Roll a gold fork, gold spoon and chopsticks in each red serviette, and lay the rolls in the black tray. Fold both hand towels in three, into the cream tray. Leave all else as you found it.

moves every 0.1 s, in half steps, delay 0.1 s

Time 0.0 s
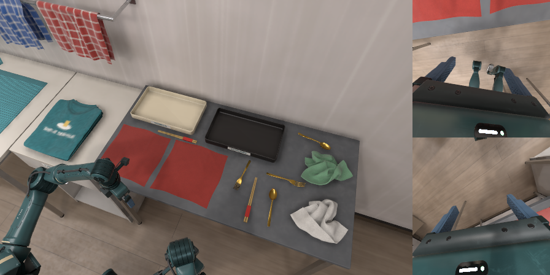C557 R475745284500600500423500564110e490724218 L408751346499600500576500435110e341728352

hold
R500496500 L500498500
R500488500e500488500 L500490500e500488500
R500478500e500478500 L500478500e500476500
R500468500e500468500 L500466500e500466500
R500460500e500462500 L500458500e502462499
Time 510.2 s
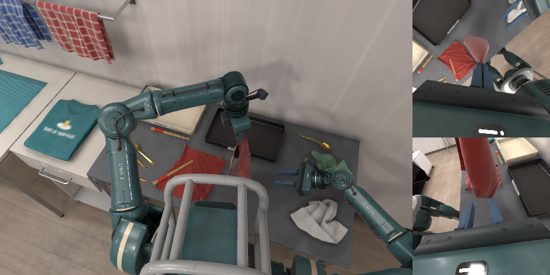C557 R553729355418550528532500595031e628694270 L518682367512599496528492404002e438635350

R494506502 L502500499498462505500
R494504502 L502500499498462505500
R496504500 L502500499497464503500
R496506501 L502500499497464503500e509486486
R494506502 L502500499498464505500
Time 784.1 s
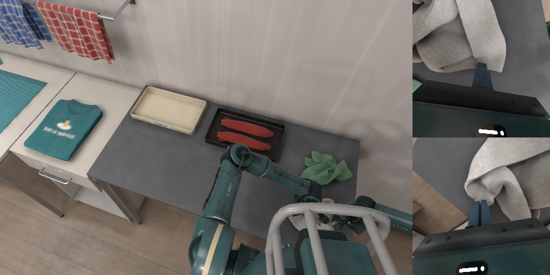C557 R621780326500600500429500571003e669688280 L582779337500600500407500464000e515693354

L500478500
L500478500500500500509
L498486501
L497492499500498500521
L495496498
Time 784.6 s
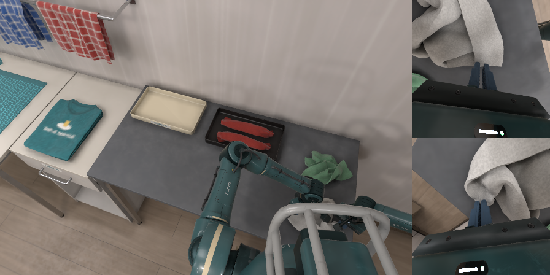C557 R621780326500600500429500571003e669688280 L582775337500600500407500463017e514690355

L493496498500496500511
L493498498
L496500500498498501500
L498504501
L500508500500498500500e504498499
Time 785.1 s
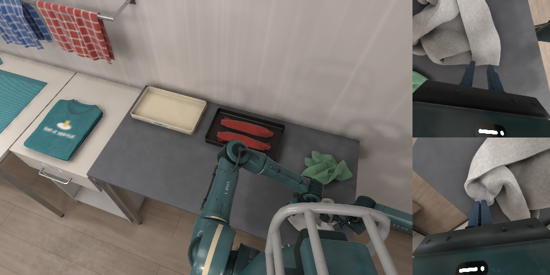C557 R622780326500600500429500571003e669688280 L580774337500600500408500461028e513690355

L500514500
L500520500
L500524500
L500522500
L501518502
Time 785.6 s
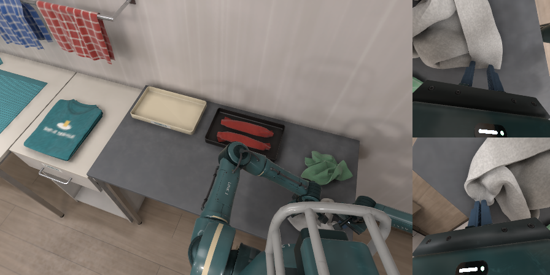C557 R622780326500600500429500571003e669687281 L580779337500600500408500461028e514692355

L500516500
hold
hold
L500510500501500502494
hold
L498508501
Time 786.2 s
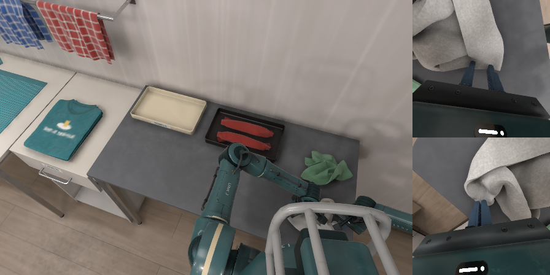C557 R621780326500600500429500571003e669687281 L581780337501600500408501461028e514693355

hold
L496510500498500501494
hold
L495508498499500503494
hold
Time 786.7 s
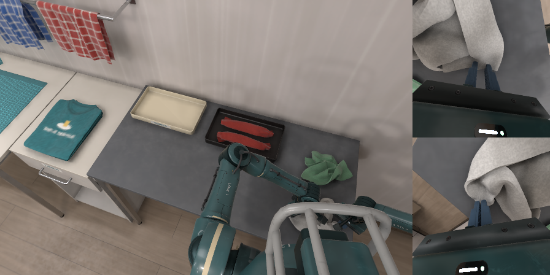C557 R622780326500600500429500571003e669687281 L581780337501600500408501461013e514693355

L495510498499500503496
hold
L495508498499500503497
L493508498
L493508498501500502497
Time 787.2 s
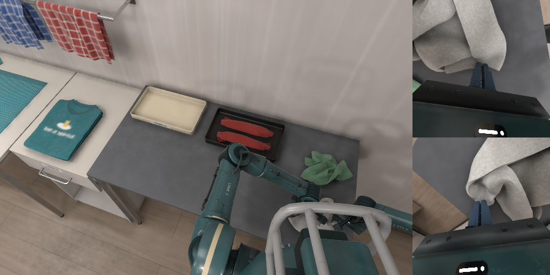C557 R622780326500600500429500571003e669687281 L580780337501600500408501461002e514693355

hold
hold
hold
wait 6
R500498500 L496496500499500503514
R500490500 L496482500499500503509
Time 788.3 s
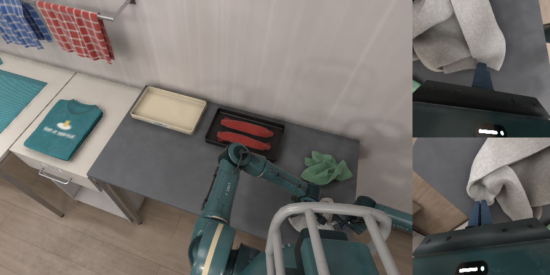C557 R622780326500600500429500571003e669687281 L580780336500600500408501461000e514693355

R500484500 L498470501
R500478500 L499462498500500500504
R500476500 L501460497e497470503
R500474500e502480495 L500462500500500500509
R500468500500502500500e503478492 L493464503499498496500
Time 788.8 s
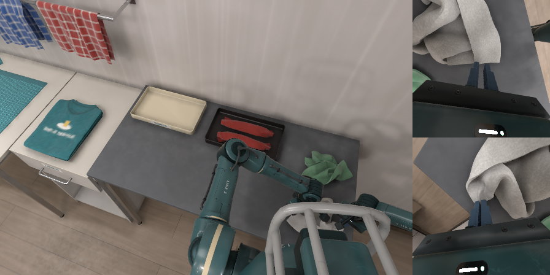C557 R622774326500600500429500571003e670684279 L579770336500600500408500461017e512687356

R496462501500506500500e500480496 L484466508498494494507
R494456502500510500500 L469466514496488491500
R494448502500514500500 L459466521494482485506
R493444503498518501500 L448468527491478482500
R491440504498522501500 L441468530489476483506
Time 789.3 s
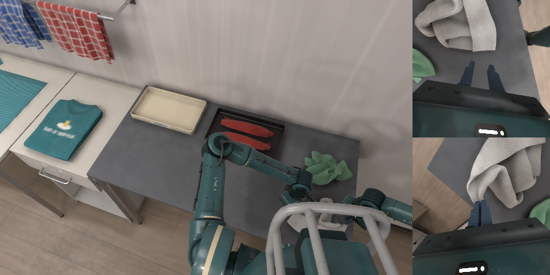C557 R621762326500600500436500577002e670679277 L572762340510600497413507451030e500683358

R490438506500522500500 L439468530488474481500
R490436506499522498500 L441470530488474479504
R490436506499522498500 L443472529486474480500
R488436507500522500500e493466498 L448474527484476481500e405502471
R488436507501522502500 L455476526485478482500
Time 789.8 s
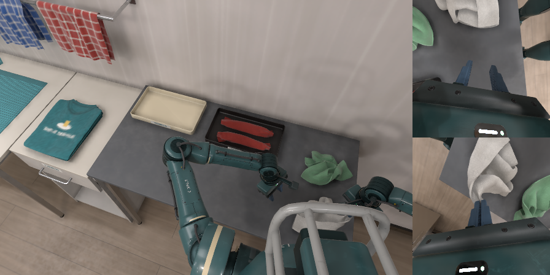C557 R618745327500600500453500588002e670672276 L556753348529595490430514430040e469683354

R487434510501522502500 L458476523485480482505
R483434511499524503500 L459478522482480481500
R482432514500524504500 L458476525481478479500
R481430516502524506500 L458478525479478480500
R479428517503526507500e486466501 L459478522479480480504
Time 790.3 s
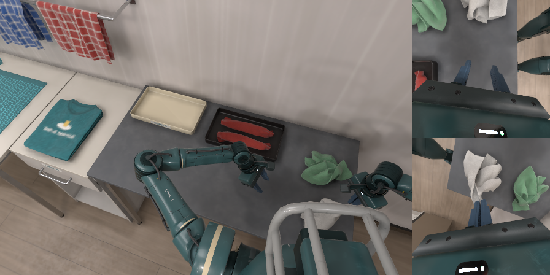C557 R613726330497600501473499596002e667664276 L544746355549586484449513415045e448686344

R479428519501526508500 L461480522479482480500
R479430519501524508500 L465482520479484480500
R479430519501524508500 L469482521480486482500
R481434516501524508500 L475484518483490483500
R482436515501522508500 L480488514485492484500
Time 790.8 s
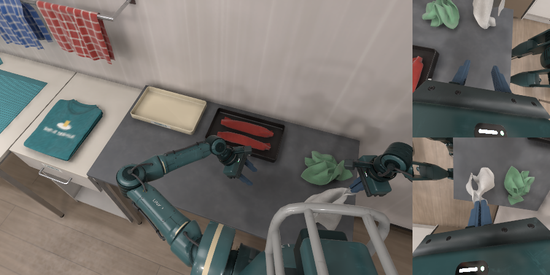C557 R607707335490599503497496600002e663656277 L534741361566571477465503407049e436689333

R482438515500518506500e482472503 L485490510490496485500
R484438515500516506500e482470503 L489492511493498488500
R485440512500516506500e484476502 L493492509496498489500
R487442511499516509500e486480501 L497494508496500489500
R487442510499514509500 L497494508496500489500
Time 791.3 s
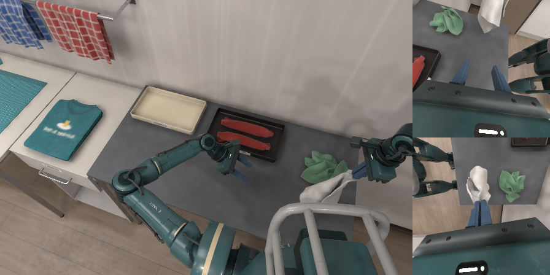C557 R603688339484598505515497599002e658648278 L531738364576560474468500405049e433691330

R487442510501514508500 L498496507496500491500
R487444510501514508500 L498496505498500490500
R488450509500512506500 L498496505498500490500
R491456510500512506500 L498498505497500493500
R492462507500510506500 L500498504498500494500
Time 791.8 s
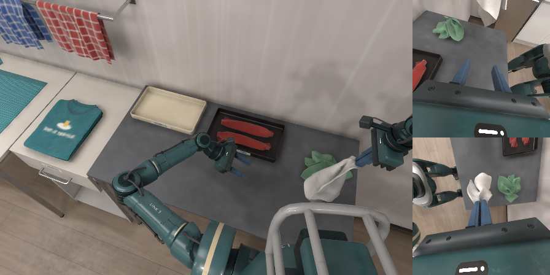C557 R599674341478597508527498596002e654643279 L530737365581552473468500405049e432692329

R493470505498508505500 L499496503499500496500
R497482503499506503500
hold
hold
hold
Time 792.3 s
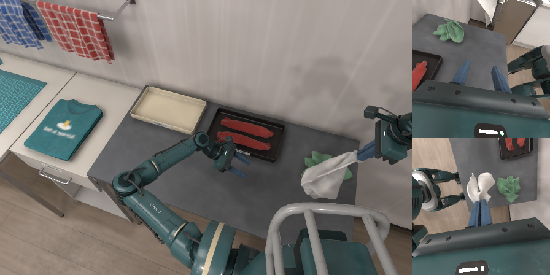C557 R598669342476597508531500595002e652642279 L530737366582550472468500405049e432693329

hold
hold
hold
hold
hold
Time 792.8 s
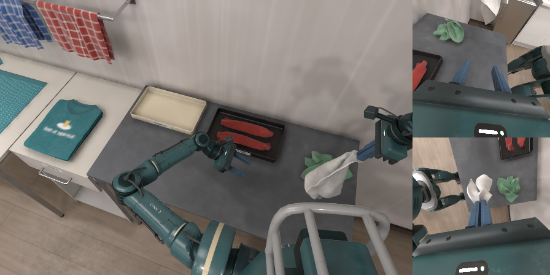C557 R598669342476597508531500595002e652642279 L530737366582550472468500405049e432693329

hold
hold
hold
hold
hold
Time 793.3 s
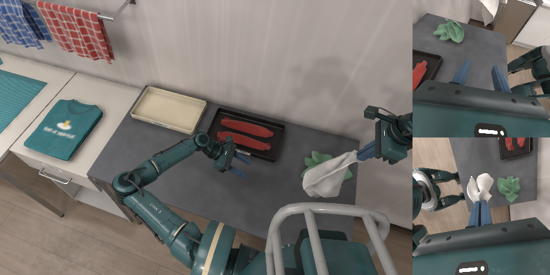C557 R598669342476597508531500595002e652642279 L530737366582550472468500405049e432693329

hold
hold
hold
hold
hold
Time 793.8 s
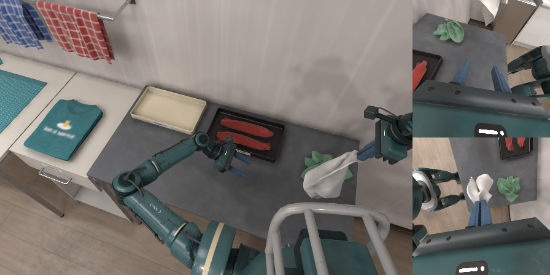C557 R598669342476597508531500595002e652642279 L530737366582550472468500405049e432693329

hold
hold
hold
hold
hold
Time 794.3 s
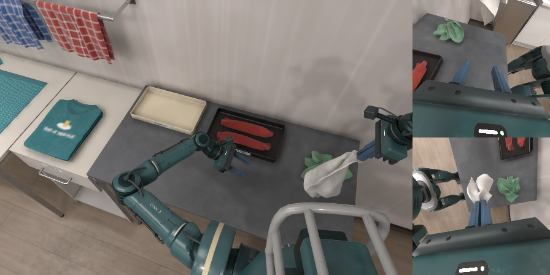C557 R598669342476597508531500595002e652642279 L530737366582550472468500405049e432693329

hold
hold
hold
hold
hold
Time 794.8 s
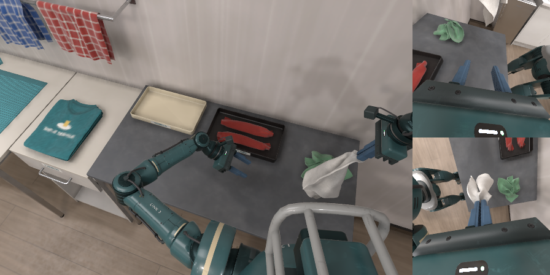C557 R598669342476597508531500595002e652642279 L530737366582550472468500405049e432693329

hold
hold
hold
hold
hold
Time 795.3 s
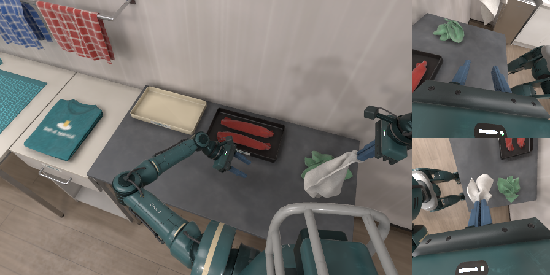C557 R598669342476597508531500595002e652642279 L530737366582550472468500405049e432693329

hold
L513494490499496498500
L525488482497492497496
L533486474497492497500
L536484471499490496494e497490497
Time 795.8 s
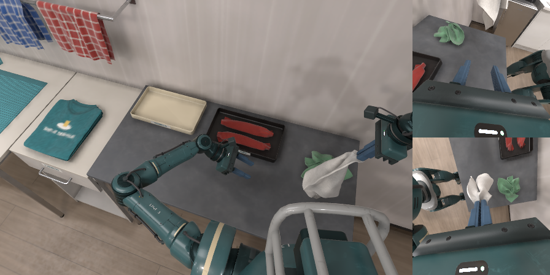C557 R598669342476597508531500595002e652642279 L534735362584549475472499404045e432693329

L540480469500488494500
L541478469500488494500
L544480465500490494500
L546478465500490494495
L546476465501488491500
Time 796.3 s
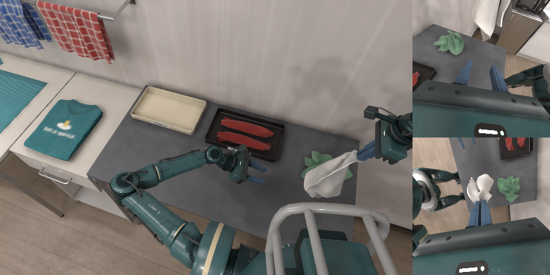C557 R598669342476597508531500595002e652642279 L545730354588544483481500402037e431691328

L547476462501488491500
L547478462499490492500
L546478465499490492495
L543480468500490494500e521474526
Re501496497 L540480469500490494497e529454530
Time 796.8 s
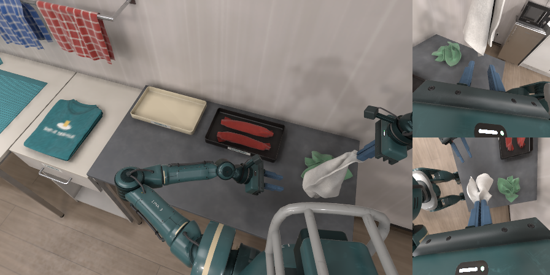C557 R598669342476597508531500595002e652642279 L558724345592537493492501400032e434690332

L535484473499492492500e533438530
L531486475497496493500e546418529
L524488480498496494497e558398527
L520490486499494496500e557408519
L515492490499494498500e543444511
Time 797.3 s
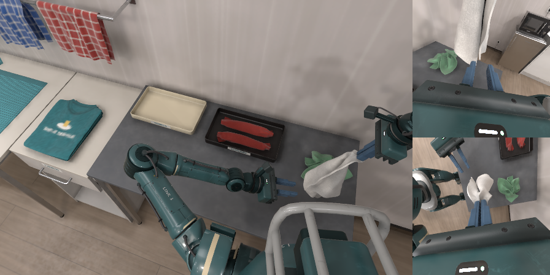C557 R598669342476597508531500595002e652642279 L566719338595531498498501400026e445670340

Le519478505
L502500499500498500500
hold
L500500500
R500500500
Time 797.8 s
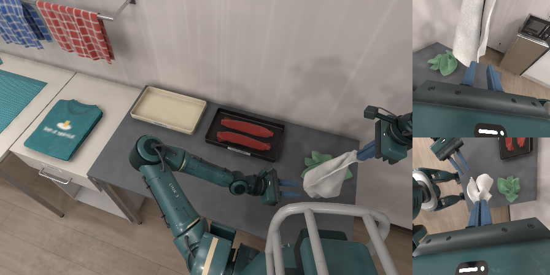C557 R598669342476597508531500595002e652642279 L568719337595531500500500400026e451662341

hold
hold
L506502500e504506505
L515504500e515504511
L520506501e523500515
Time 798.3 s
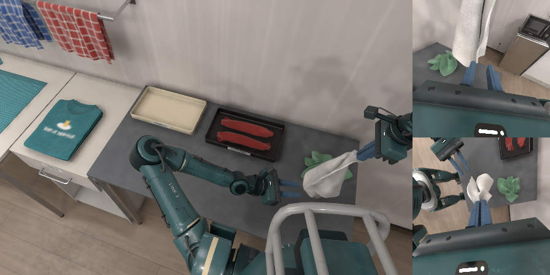C557 R598669342476597508531500595002e652642279 L569719337595531500500500400026e452663342

L522506500
L522506502
L524508501
L523506499
L523506499
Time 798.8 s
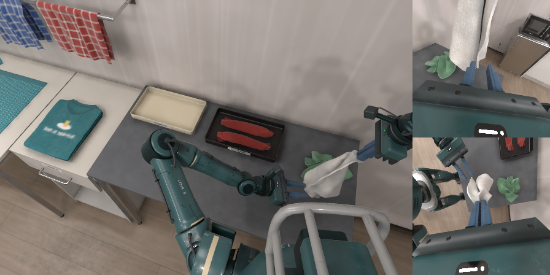C557 R598669342476597508531500595002e652642279 L575721337595531500500500400026e460662346

L522506500
L518504502
L512502502
L506502500
hold
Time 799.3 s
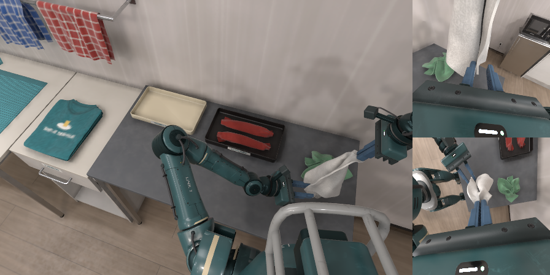C557 R598669342476597508531500595002e652642279 L580722337595531500500500400026e467660349

hold
L500500500500500500496
hold
L500500500500500500491
hold
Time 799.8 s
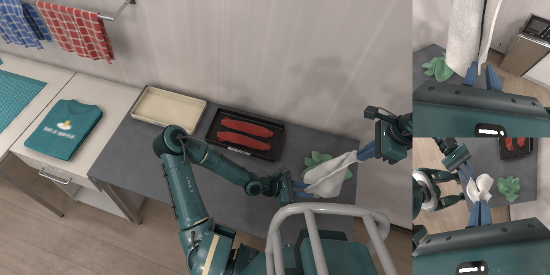C557 R598669342476597508531500595002e652642279 L580722337595531500500500400017e468660349

L500500500500500500495
hold
L500500500500500500497
hold
hold
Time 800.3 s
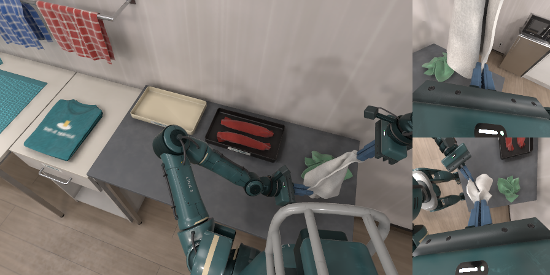C557 R598669342476597508531500595002e652642279 L580722337595531500500500400003e468660349

hold
L500500500500500500497
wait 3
R502506499 L490496508501502508500
R504512500499502496500 L480490514505504517500
R506514500498502494500 L475486518507504523500
R508516499498500494500 L472486522508504525500
R510518498498500494500 L471484524507504528500
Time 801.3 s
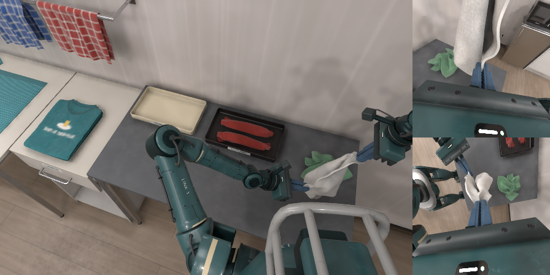C557 R600672342479597507531500595002e653642279 L575719341589545499497504400003e463652343

R508518499497500493500 L469482525505506530500
R508520499497500493500 L469482525506506532500
R507520502497500493500 L469482525505506530500
R507520502498500494500 L470482522505506530500e487494488
R506522500498500494500 L472482522505506530500e491500495
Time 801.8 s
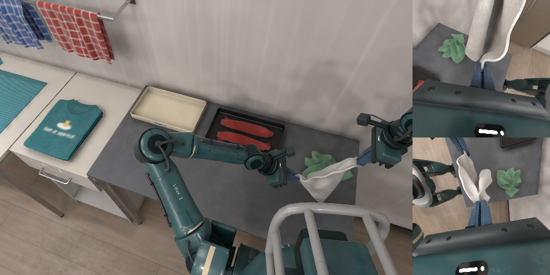C557 R602677342485599505531500595002e653643280 L567715347575567497490507401003e459647337

R506524500498500494500e498498501 L474480521506506532500e502496499
R505524502498500494500 L474478521505508535500e510494503
R503526503497500493500 L473478519505508535500e517494506
R503530503497502493500 L473476519506508536500e525486503
R505530502500502494500 L474474521506506536500e536474499
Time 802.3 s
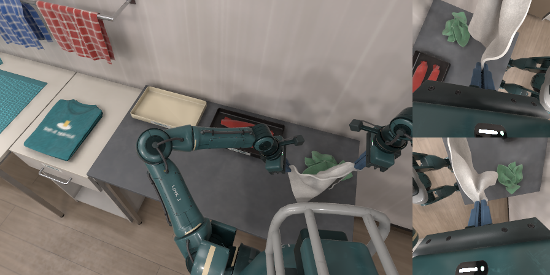C557 R603684342491600503531500595002e652643281 L559709353550587497482508402003e459646337

R505532502500500494500 L478474520504506537500e543466496
R505532502498500494500 L477474518504508537500e549466494
R503530503498500494500 L477476518506508536500
R503528503498500494500 L479476517504506533500
R503524501498500494500 L482478515503506529500
